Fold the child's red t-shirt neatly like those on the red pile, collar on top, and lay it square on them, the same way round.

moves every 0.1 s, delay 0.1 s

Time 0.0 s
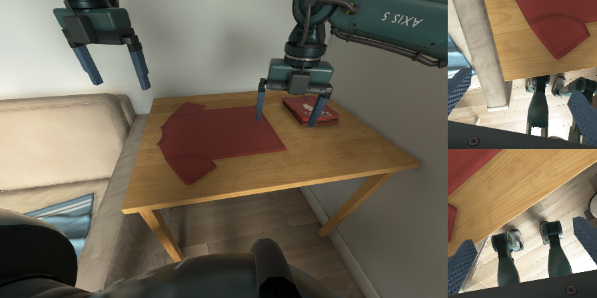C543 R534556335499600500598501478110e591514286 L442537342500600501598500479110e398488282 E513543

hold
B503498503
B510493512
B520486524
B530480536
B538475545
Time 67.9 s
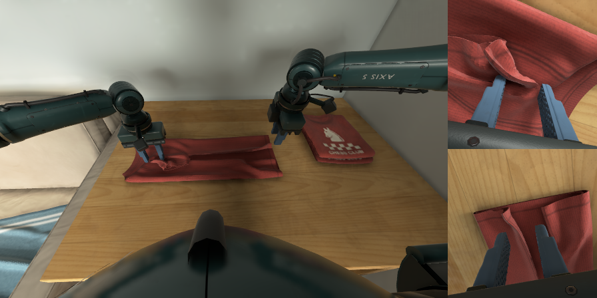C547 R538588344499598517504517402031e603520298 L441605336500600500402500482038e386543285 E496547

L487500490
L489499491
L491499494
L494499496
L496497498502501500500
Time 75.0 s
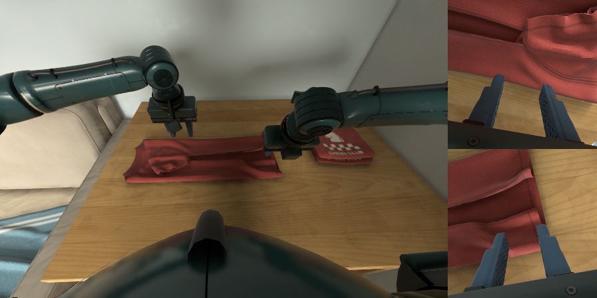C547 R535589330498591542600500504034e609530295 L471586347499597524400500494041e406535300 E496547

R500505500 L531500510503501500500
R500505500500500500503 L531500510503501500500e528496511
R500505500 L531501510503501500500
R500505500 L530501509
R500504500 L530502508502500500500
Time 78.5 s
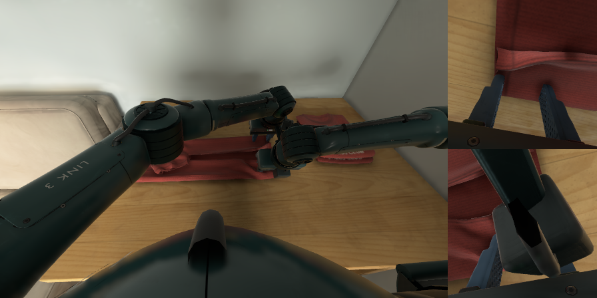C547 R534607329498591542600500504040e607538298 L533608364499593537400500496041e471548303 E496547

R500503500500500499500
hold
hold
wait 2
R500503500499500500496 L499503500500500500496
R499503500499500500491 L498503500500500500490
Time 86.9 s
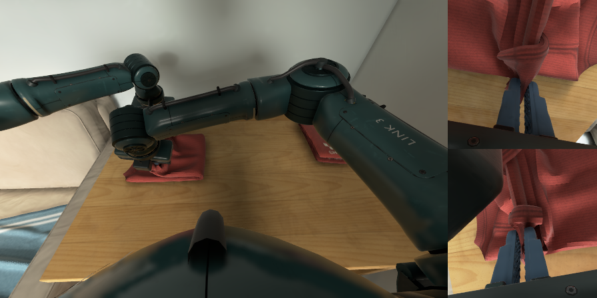C547 R448594325477588541597523504007e534535314 L446594360492598521400493496007e398539295 E496547

R492508499500500498500 L492508499499500498500
R491508499500500498500 L491508500499500498500
R490508499501500498500 L490508500499500497500
R491508500501500498500 L491508500499500497500
R491508499500499498500 L491508500499500498500
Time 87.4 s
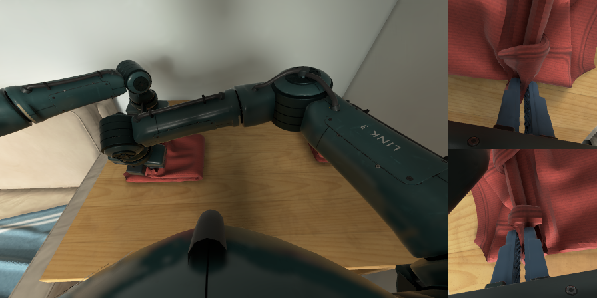C547 R443598325481589542598520504007e527538311 L442599360497598518400498496007e394541293 E496547

R493507499500500498500 L493506500499500499500
R494505499 L494505500499500499500
L497503500500500499500
R499501500
L500500500
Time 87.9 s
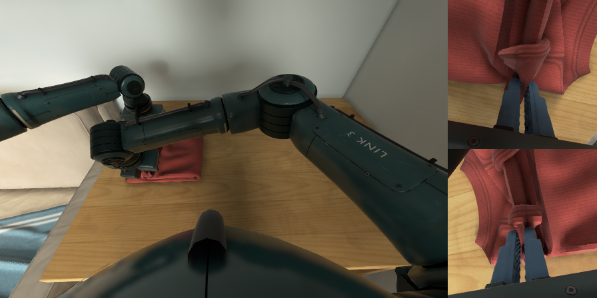C547 R440601325483589542598517504007e524539310 L439601360499598517400500496007e393542291 E496547

hold
R500500500500500500505 L500500500500500500505
L500500500500500501500
R501499500499500502505 L501500500500500502504
R502499500 L503500500500500502500
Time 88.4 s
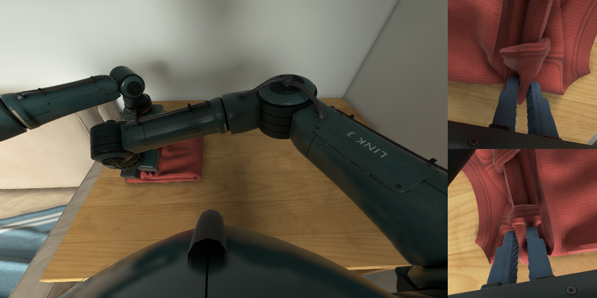C547 R441601325482589541598518504016e525539310 L439601360498598518400499496016e393542292 E496547

R504499501500500503510 L504500500500500503510
R505499500500500504500e511497505 L505500500500500503500
R507499500500500504507 L507500500500500504507
R508500500500500504500 L507500500500500505500
R506500501500500505500 L506500500499500505500
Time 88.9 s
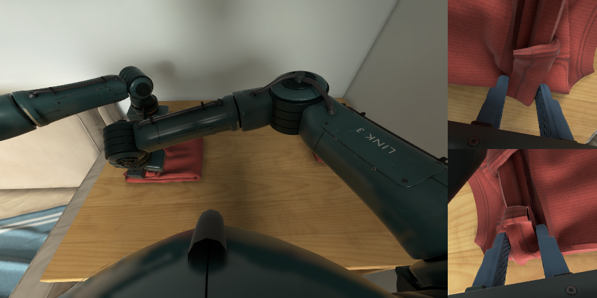C547 R444601325476588541597525504032e530539313 L442602360491598518400492496032e397542295 E496547

R501500500500500506500 L500501500499500505500
R495501500500500506500 L495501500500500506500
R490502499499499506500 L489501500500500507500
R488501500499500507500 L487500500500500507500
R486500500500500507500 L486500500500500507500
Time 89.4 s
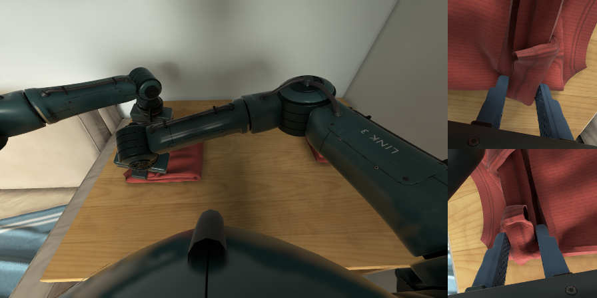C547 R441601325466585540593536504032e533542313 L439602360480597517402480496032e399541296 E496547

R485500499500500506500 L485500499500500506500
R483500499500500506500 L483501499499500506500
R482500499500500506500e492503497 L482500499499500506500
R483500499500500506500 L483500500500500506500
R485500500500500506500 L484500500500500506500
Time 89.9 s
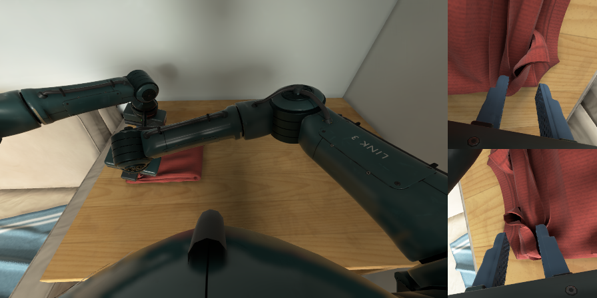C547 R432601324457580541589546504032e530545312 L430602359469594516405469496032e397540295 E496547

R488500499500500506500 L488500500500500506500
R492499499500500505500 L492498500500500505500
R495496499 L496495499500500503500
R498491500500500502503 L498492500500500501503
R499484500e502499501 L499485500e499490499
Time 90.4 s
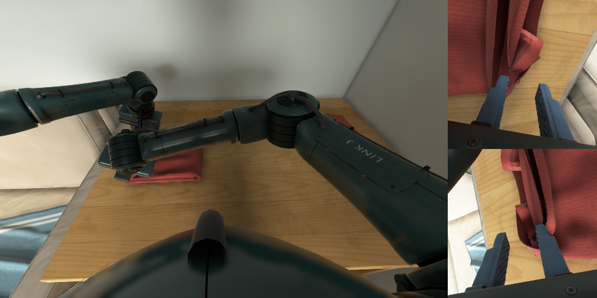C547 R428599324451577540585553503035e529546312 L426600359463591516407463496035e397539295 E496547

R499479501e500488501 L499479500
R499474500e499481501 L499474500
R499473500e500481501 L500473500
R500483500 L500483500
L500494500
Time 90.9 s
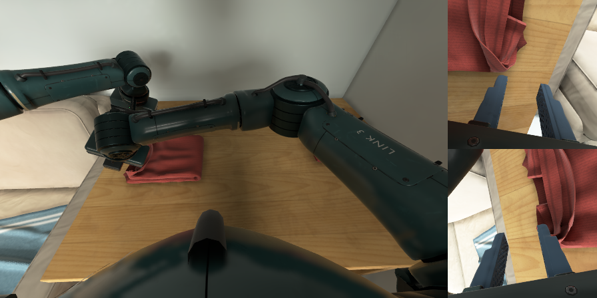C547 R427588324450577540585553503035e529539312 L426588359463591516407463496035e397533294 E496547

hold
R500500500
hold
hold
R514497497499499499500 L508500500498499498500
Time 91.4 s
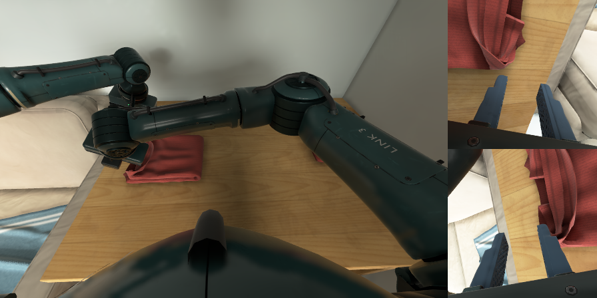C547 R427587324450577540585553503035e529539312 L426588359463591516407463496035e397533294 E496547

R527494494499499498503 L516500499495499496500
R532493493499500498500 L520500497494498496500
R531495493499500498500 L518501496495498496500
R530495493499499498500e526491505 L516502495495498495500
R530496494498499498500 L515501494495498495500
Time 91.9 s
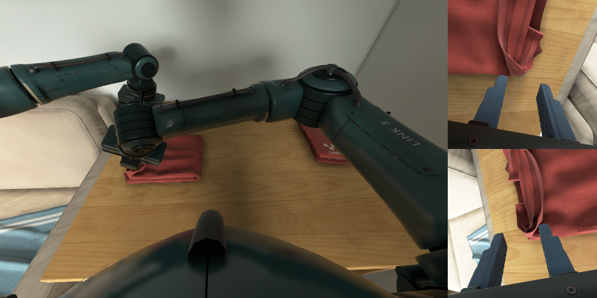C547 R443584321452579538586550504038e543536316 L434588358470595506405470496035e402533298 E496547

R530497494498499498500 L514501493495498495500
R529497495499499498500 L512502491495499495500
R528498496499500498503 L511505487497499497500
R528499497499500497504 L510507483
R528500498498499498500e525495499 L509510479
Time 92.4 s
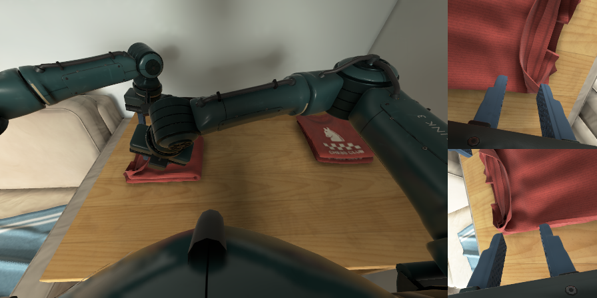C547 R459583318455582536588547504042e557534317 L441590351476597499403476496035e402535298 E496547

R527501498498499498500 L508512477
R526502498 L507513480e495503497
R526502498499499499506 L504514485499500500500
R526502498498499499500 L501515491
R525502498498500498503 L498516496
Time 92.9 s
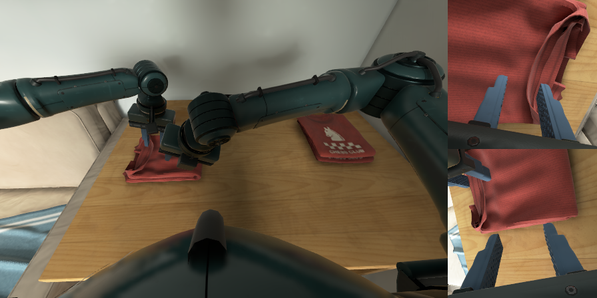C547 R473583317456583533589545504048e571533315 L444597342476597499403476496035e399537296 E496547

R525504499498500498500 L496515499
R525505499498499498505e523498493 L494512499
R525506499 L492508499
R524505500499499499504 L490504499
R523506500499499499500 L488502500
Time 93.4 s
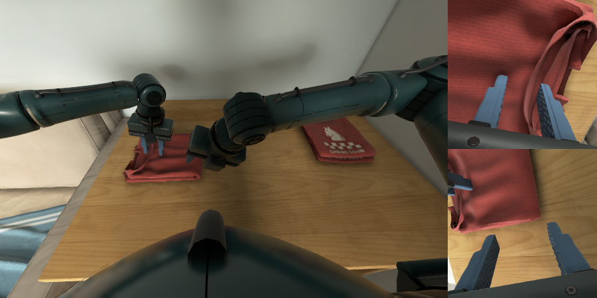C547 R487585317458585530590543504060e584534312 L441602342476597499403476496035e397540295 E496547

R521507500499500499500 L486502500
R513505500499500499500 L485502500
L484501499
L483501499
L484501499e490495492
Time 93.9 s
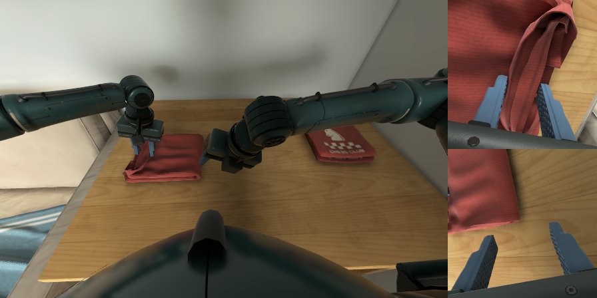C547 R492587317459586529591542504060e590535309 L432603342476597499403476496035e392540291 E496547

L484501500
L483501500
L482501499
L481501499
L483501499
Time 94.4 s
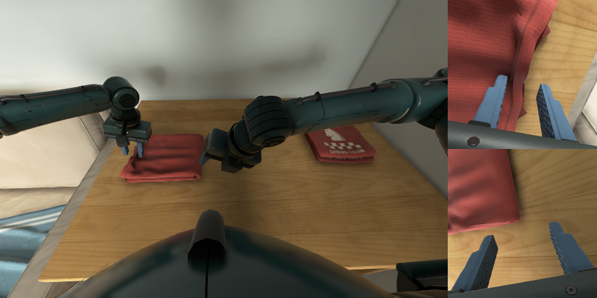C547 R492587317459586529591542504060e590535309 L423603341476597499403476496035e387539286 E496547

L485501500
L489500500
L492499500
L496496501
L499490502
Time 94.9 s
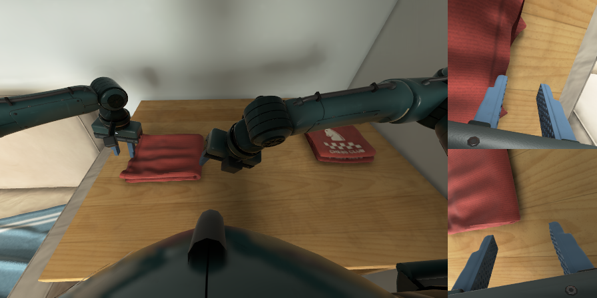C547 R492587317459586529591542504060e590535309 L417603341476597499403476496035e384539284 E496547

L500482503
L500475505
L500470506
L500470506
L500480504
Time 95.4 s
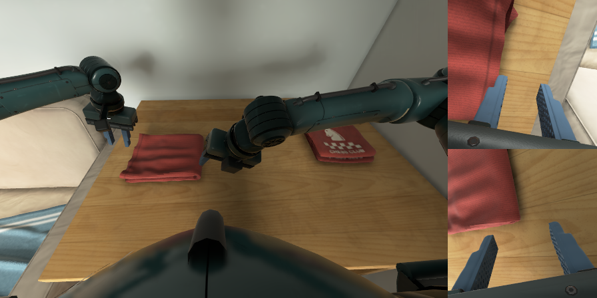C547 R492587317459586529591542504060e590535309 L417590344476597499403476496035e385534284 E496547

L500493501
hold
hold
R496501503498499501503 L516498506500500503506
R493501505497499502506 L532495512500500506512e527493525
R492502506497499503500 L539495514500500508500e535491529
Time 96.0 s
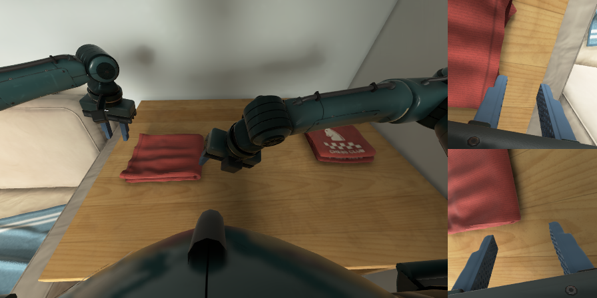C547 R491587318458586527590543504066e590535310 L422587346473596499404473496041e391533290 E496547

R491502506497498504500 L537496512500500508507
R491503505496498504500 L535498511500500507500
R492503505497498503504 L534498511500500507504
R492503504497498503500 L533499510500500508500e540492519
R492503504497498503500 L532499510500500508503e541490516
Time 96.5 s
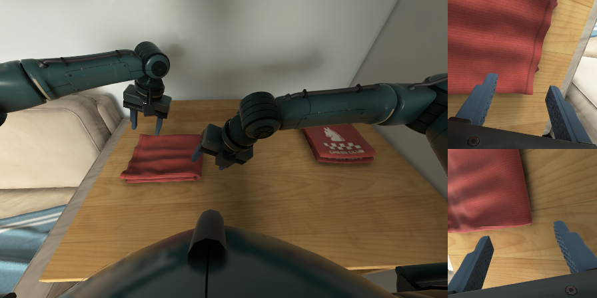C547 R487589320452585521587548504070e588539310 L441586352460592498409460496056e411530302 E496547

R493503504496498503500 L530499508500500507500e540491513
R493503504497499503500 L529501506499500507503e540490509
R493503503498499503500 L528501506500500505500
R494504503498499502500 L528502505500501503503
R494505503498499501500 L528505504500501502500
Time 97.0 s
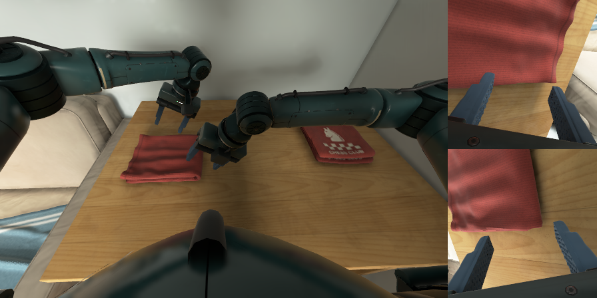C547 R483591322447583515584553503070e587542311 L457587356449586498414449496065e432528308 E496547

R494505503498499501500 L529507504500500502500
R495505503499499502500 L528509504500500502500
R495506503499499502500 L526510504500500502504
R495506502498499501500 L522510503501500502500
R496506501498499501500 L519511502501500502500
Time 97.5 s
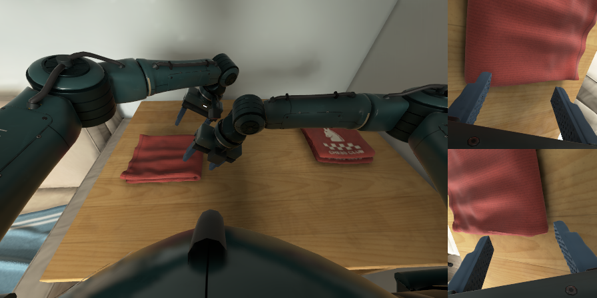C547 R480594324444582511583556503070e585545311 L472591358446584497416446497069e449534308 E496547

R497506501499499501500 L514510502500500502500
R497506501499499501500 L509509501500501502500
R497506500499499501500 L504509501500501502500
R497506500 L501509501500500501500
R498506500 L500508500
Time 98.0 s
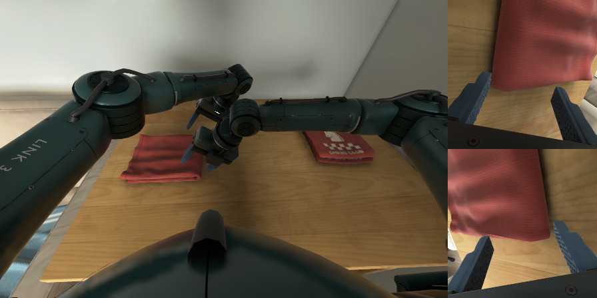C547 R478597324443582508582557503070e584547311 L477596359442582498418442497069e457538308 E496547

R498506500 L499507500
R498507499 L499508500
R498507500 L499508500
R498506500 L499508500
R499506500 L498508500
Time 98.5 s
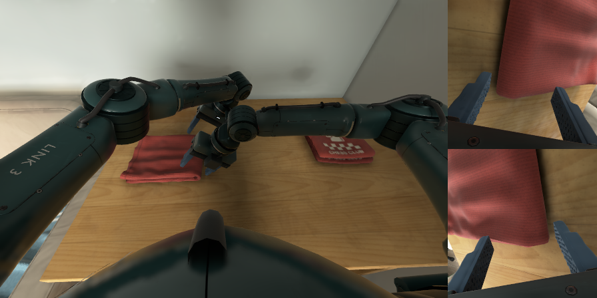C547 R477601324443582508582557503070e583549311 L477600359442582498418442497069e457541307 E496547

R500507500e500501500 L497508500
R500507500e500501500 L497507500
R500504500e499501500 L498504500
Re499501500
hold
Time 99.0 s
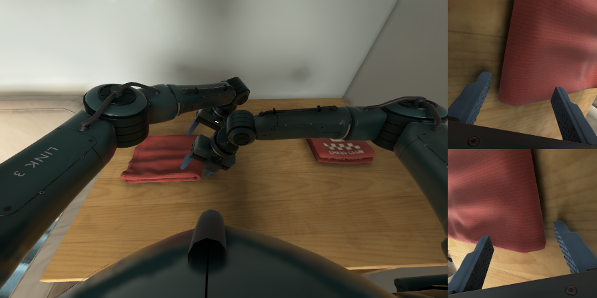C547 R477603324443582508582557504070e582550312 L476603359443582498418443497069e456542308 E496547

hold
R498503500500500500496 L497502500500500500496
R496503500500500500491 L495503500500500500491e496497501
R494504499 L493503500
R494502499500500501495 L494501500500500501495
R495503500 L494502500
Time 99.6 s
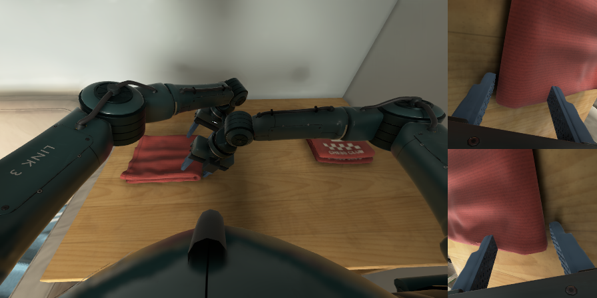C547 R475604324443582508582557504056e581550312 L474604359443582498418443497056e454541308 E496547

R496502501500500500495 L496502500500500500495
R496503501 L497502500
R498502500500500501494 L499502500500500500494
hold
R500502500500500500495 L500502500500500500496
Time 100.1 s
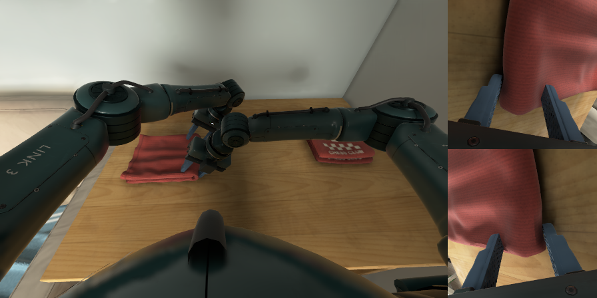C547 R474605324443582508582557504045e580551312 L472605359443582498418443497044e453541308 E496547

hold
R500501500500500500496 L501501500500500500495
R501502500 L501502500
R501502500500500501495 L501502500500500500496
L501502500
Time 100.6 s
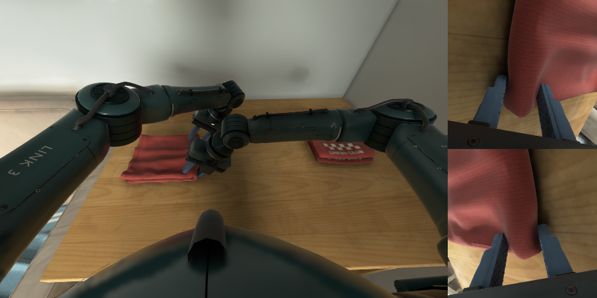C547 R474606324443582508582557504031e580552312 L473606359443582498418443497032e453542308 E496547

R501502500500500500496 L502502500500500500495
R502502500
R502502501500500500496 L501501500500500500495
R502503501 L501502500
R502502500500500500495 L502502500500500500496
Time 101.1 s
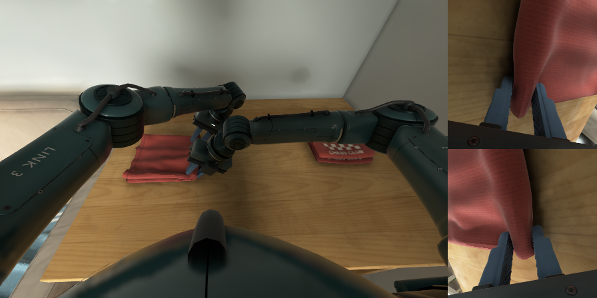C547 R475606324442581508582557504023e581552312 L473607359443582498418443497022e454543308 E496547

R502503500 L502502500
R502502500500500500495 L501502500500500500494
R502503500 L502502500
R502502500500500499495 L502502501500500500496
R502503500 L502502500
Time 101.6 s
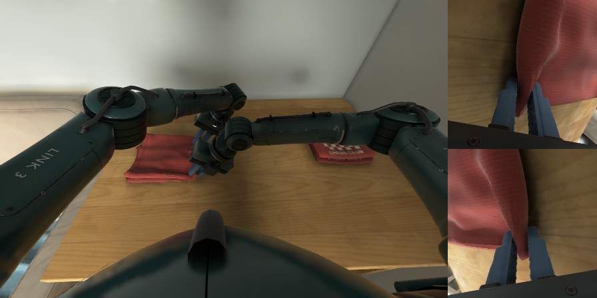C547 R476607324442581508582558503011e582552311 L474607359443582498418443496011e455543308 E496547

R502503500 L502502500
R502503500 L502502500
hold
hold
R501503500500500499496 L501502500499500499496
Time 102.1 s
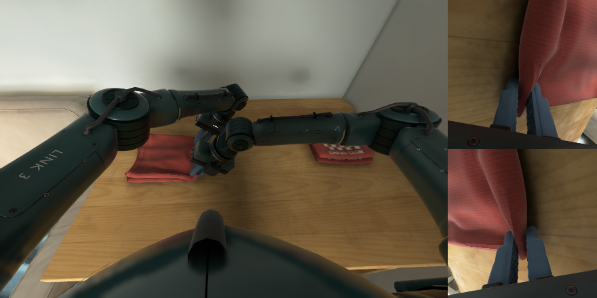C547 R476607324442581508582558504011e582553311 L475608359442582498418442496011e456544308 E496547

hold
hold
hold
R501503500500500499495 L500503500500500500495
hold
R501503500499500499500 L501503500
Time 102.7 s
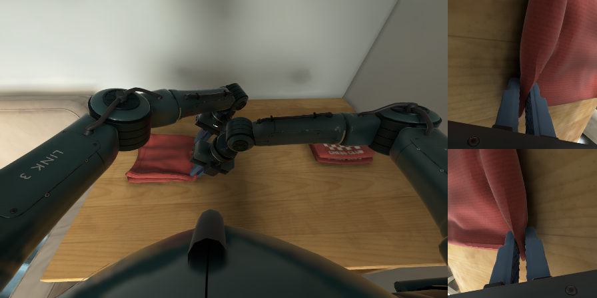C547 R476607324442581508582558504009e582553311 L475607359442581498419442496008e457544308 E496547

hold
hold
hold
R500500500500500498500 L499499500500501497500
R498495500500500497500 L498494500500501496500
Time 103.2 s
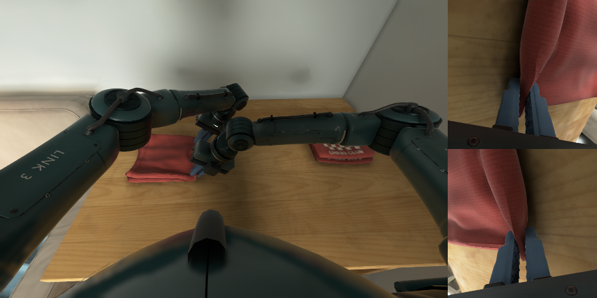C547 R476607324443581508582557504009e582552311 L475607359442582498418442496008e455543308 E496547

R497492500500500496500 L497491500500500496500
R497490500500500496500 L497490500500499497500
R497488500500500497500 L497489500500500497500
R496487500500500497500 L496487500500500497500
R496486500500500497500e492486504 L496487500500500497500
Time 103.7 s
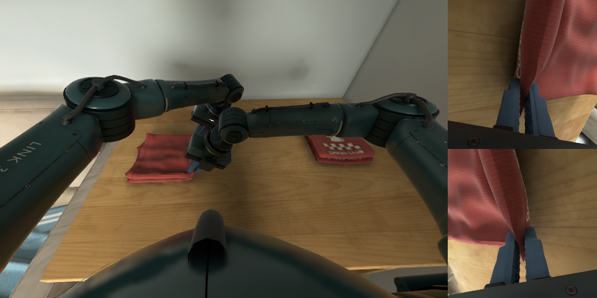C547 R474601324448585508585552503008e578548313 L473601359448585498415448496007e449539309 E496547

R497487500500500497500 L497486500500500497500
R497486500500500496500 L498486500500500495500
R497485501500500494500 L497486500500500493500e485487501
R496485500500500493500 L496485500500500493500
R497485500501500492500 L497484500500500493500
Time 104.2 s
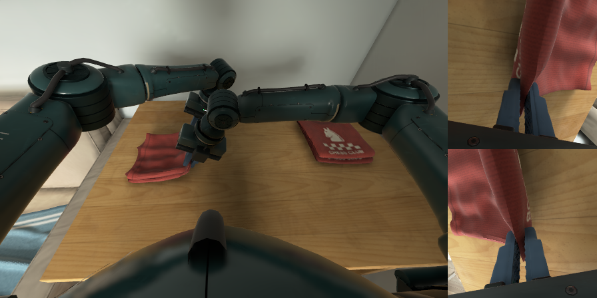C547 R473594324456590508590544504008e572540315 L471593359456590499410456496007e441533309 E496547

R497484500501500492500 L498484500500500492500
R497483500500500493500 L497483500500500492500
R497483500500500493500 L497482500500500493500
R498482500500500492500 L498482500500500493500
R498481500501500492500 L498482500500500493500
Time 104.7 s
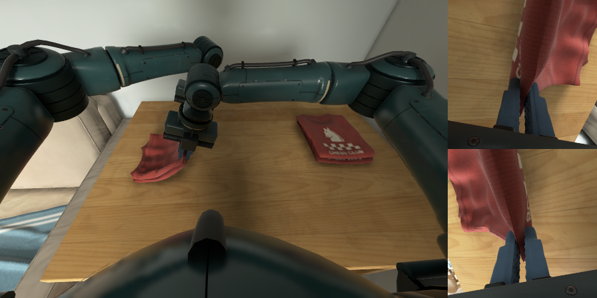C547 R471584324469595509595530504008e563532316 L470584358469595499405469497007e432528308 E496547

R497481500501500493500 L498481500500500492500
R497480500500500493500 L498480500500500492500
R498480500500500493500 L497480500500500493500
R498479500500500492500e484480496 L497480500500500493500
R498480500500500493500 L498480500500499493500e491489496
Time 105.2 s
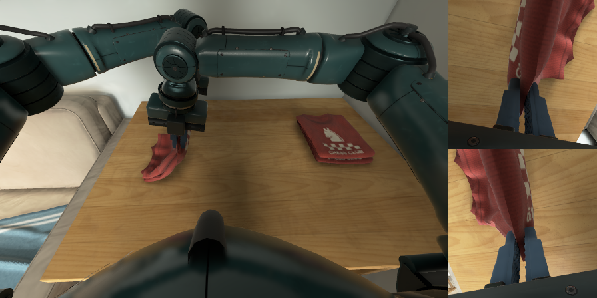C547 R470574324482598509598518504008e555522315 L469573358482598499402482497007e425524306 E496547

R499487500500500495500 L499487500500499495500e494492497
hold
hold
hold
R500500500
R500496500e500496500 L500496500e500496500
